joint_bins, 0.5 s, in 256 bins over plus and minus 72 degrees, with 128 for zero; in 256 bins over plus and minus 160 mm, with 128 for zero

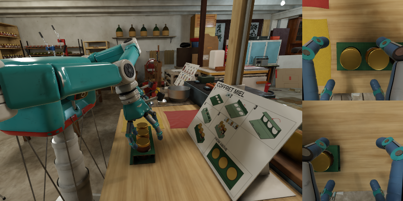R joints 80 68 -70 117 -101 78 14, 480 -241 957, 32 4 -95, -55 -80 -22, 99, tips 0 -56 123, 57 0 123, 0 56 123, -57 0 123. L joints 109 23 -92 99 -94 75 64, 434 -16 945, 34 5 -94, 77 -59 25, 100, tips 0 57 123, 57 0 123, 0 -56 123, -56 0 123. Torso joints 406. Base. Camera 540 -684 1219, -9 95 -31, 100 8 -3

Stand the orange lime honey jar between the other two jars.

128 128 128 128 128 128 128 201 128 128 128 128 128 128 128 128 128 128 128 128 126 155 126 153 125 126 126 201 128 128 128 128 128 128 128 128 128 128 128 128 128 128 128 128
